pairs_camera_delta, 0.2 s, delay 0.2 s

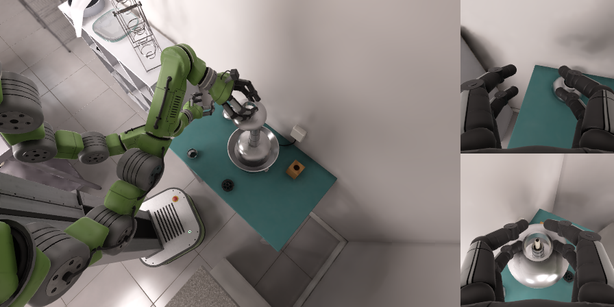R 69 -149 705, 81 37 45, -23 91 -34, 20, tips 19 -19 144, 18 17 144, -18 29 146, -18 -29 146. L -117 -260 1105, 48 -57 66, 85 47 -22, 59, tips 18 37 146, 18 -38 146, -18 -38 146, -18 38 146. Base. Camera 1065, -4 -36 -93

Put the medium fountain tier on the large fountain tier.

R: position x=+26 y=+16 z=+28 rotation rx=-0.4 ry=+0.7 rz=-0.3 grip=-1 thumb thumb_x=+0 thumb_y=+0 thumb_z=+0 index index_x=+0 index_y=-1 index_z=-1 middle middle_x=+0 middle_y=-13 middle_z=-3 ring ring_x=+0 ring_y=+14 ring_z=-3 | L: position x=+0 y=+0 z=+0 grip=+1 thumb thumb_x=+0 thumb_y=+0 thumb_z=+0 index index_x=+0 index_y=+0 index_z=+0 middle middle_x=+0 middle_y=-1 middle_z=+0 ring ring_x=+0 ring_y=+0 ring_z=+0 | base forward=+0 left=+0 turn_left=+0.0
